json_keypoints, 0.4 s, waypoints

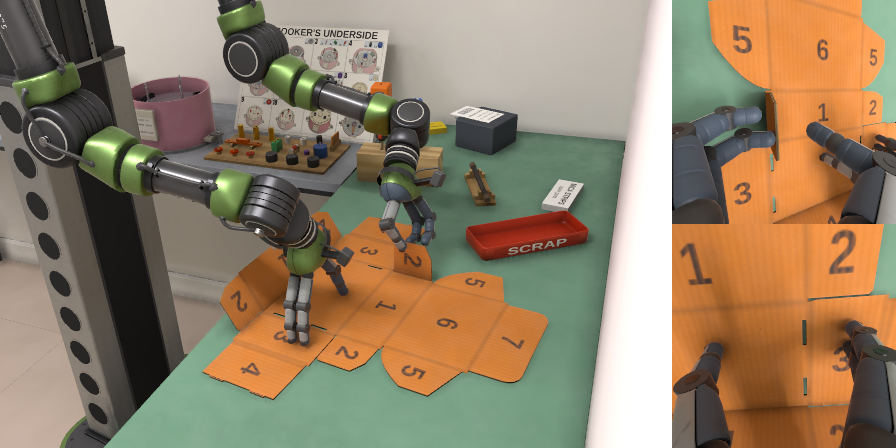R 507 -73 16, 15 -2 -99, 4 -100 3, 126, tips 0 -78 144, 12 74 147, -12 74 146. L 590 106 63, 35 -33 -87, -11 -94 31, 36, tips 0 31 129, 12 -30 131, -12 -15 125. Base. Camera 1040 -849 696, -47 74 -48, 86 51 -5
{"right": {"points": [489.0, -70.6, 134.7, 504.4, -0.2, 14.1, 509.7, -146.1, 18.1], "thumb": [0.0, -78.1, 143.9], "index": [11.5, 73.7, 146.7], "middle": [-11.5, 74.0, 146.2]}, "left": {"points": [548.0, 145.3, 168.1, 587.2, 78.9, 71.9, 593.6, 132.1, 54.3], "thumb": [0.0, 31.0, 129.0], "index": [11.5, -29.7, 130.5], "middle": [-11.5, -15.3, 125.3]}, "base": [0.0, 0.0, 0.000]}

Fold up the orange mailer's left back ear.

{"right": {"points": [485.6, -65.8, 120.3, 500.7, -3.5, -2.9, 504.3, -143.0, 6.4], "thumb": [0.0, -75.0, 146.1], "index": [11.5, 73.6, 146.7], "middle": [-11.5, 63.4, 150.0]}, "left": {"points": [549.3, 82.6, 159.7, 590.7, 25.1, 58.3, 595.1, 83.9, 44.8], "thumb": [0.0, 31.4, 128.9], "index": [11.5, -29.3, 130.5], "middle": [-11.5, -24.0, 129.1]}, "base": [0.0, 0.2, 0.000]}
